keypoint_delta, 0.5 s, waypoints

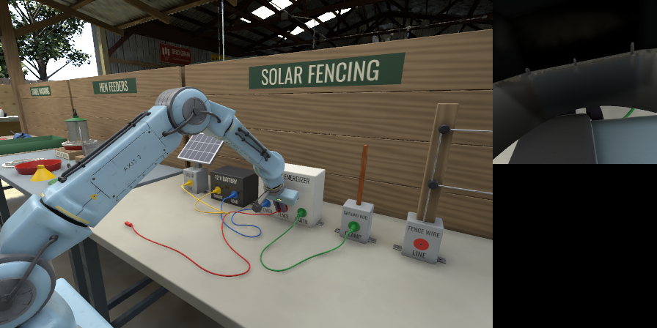R 116 368 801, 24 90 35, 82 0 -57, 11. Base. Camera 427, 0 25 97, 100 0 0

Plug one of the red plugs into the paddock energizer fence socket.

R508501512510499495492499507 B500500500
